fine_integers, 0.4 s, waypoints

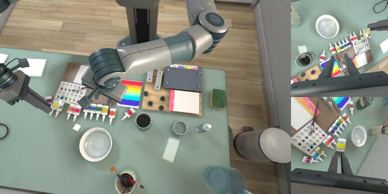R 757 -290 155, 29 34 -89, 79 44 42, 11. L 706 -45 212, 3 -30 -95, -29 -92 27, 40. Base. Camera 863 145 770, -31 -5 -95, -12 99 -1
75659,-29048,15492,14670,25896,6907,1142,70589,-4469,21193,28179,-4098,1091,4012,0,0,0

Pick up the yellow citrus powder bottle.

75502,-28297,20190,21082,21192,11365,9,73991,-17929,23650,22484,-4274,3301,4012,0,-13,-4
